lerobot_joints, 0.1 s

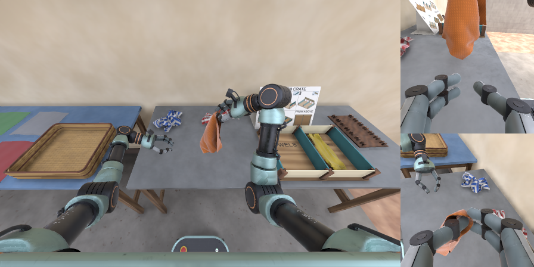R joints 33 -5 114 32 -107 39, 583 -79 360, 48 59 -65, 87 -39 29, 0, tips 0 -6 142, 12 8 144, -12 9 145. L joints 33 15 53 78 -97 -7, 571 167 135, -1 -91 -41, -100 0 0, 19, tips 0 18 146, 12 -18 146, -12 -18 147. Torso joints 752. Base. Head 0 48. Camera 131 0 732, 67 0 -74, 0 -100 0
{"right_j1.pos": 32.6, "right_j2.pos": -5.4, "right_j3.pos": 113.5, "right_j4.pos": 32.1, "right_j5.pos": -107.1, "right_j6.pos": 39.1, "right_grip.pos": 0, "right_thumb_x.pos": 0.0, "right_thumb_y.pos": -6.2, "right_thumb_z.pos": 141.6, "right_index_x.pos": 11.5, "right_index_y.pos": 8.2, "right_index_z.pos": 144.3, "right_middle_x.pos": -11.5, "right_middle_y.pos": 9.5, "right_middle_z.pos": 145.0, "left_j1.pos": 32.8, "left_j2.pos": 15.5, "left_j3.pos": 53.1, "left_j4.pos": 78.1, "left_j5.pos": -97.4, "left_j6.pos": -6.7, "left_grip.pos": 15, "left_thumb_x.pos": 0.0, "left_thumb_y.pos": 18.0, "left_thumb_z.pos": 145.7, "left_index_x.pos": 11.5, "left_index_y.pos": -17.6, "left_index_z.pos": 146.4, "left_middle_x.pos": -11.5, "left_middle_y.pos": -17.6, "left_middle_z.pos": 147.0, "t1.pos": 752.3, "forward.pos": 0.0, "left.pos": 0.0, "turn_left.pos": 0.0, "pan.pos": 0.0, "tilt.pos": 48.0}

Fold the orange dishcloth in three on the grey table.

{"right_j1.pos": 32.8, "right_j2.pos": -5.2, "right_j3.pos": 112.9, "right_j4.pos": 32.9, "right_j5.pos": -106.6, "right_j6.pos": 45.2, "right_grip.pos": 0, "right_thumb_x.pos": 0.0, "right_thumb_y.pos": 13.9, "right_thumb_z.pos": 129.2, "right_index_x.pos": 11.5, "right_index_y.pos": -8.4, "right_index_z.pos": 136.2, "right_middle_x.pos": -11.5, "right_middle_y.pos": -10.2, "right_middle_z.pos": 135.1, "left_j1.pos": 32.8, "left_j2.pos": 15.5, "left_j3.pos": 53.1, "left_j4.pos": 78.1, "left_j5.pos": -97.4, "left_j6.pos": -6.7, "left_grip.pos": 15, "left_thumb_x.pos": 0.0, "left_thumb_y.pos": 18.9, "left_thumb_z.pos": 145.8, "left_index_x.pos": 11.5, "left_index_y.pos": -17.7, "left_index_z.pos": 146.4, "left_middle_x.pos": -11.5, "left_middle_y.pos": -18.0, "left_middle_z.pos": 146.8, "t1.pos": 752.3, "forward.pos": -0.2, "left.pos": -0.2, "turn_left.pos": 0.0, "pan.pos": 0.0, "tilt.pos": 48.0}
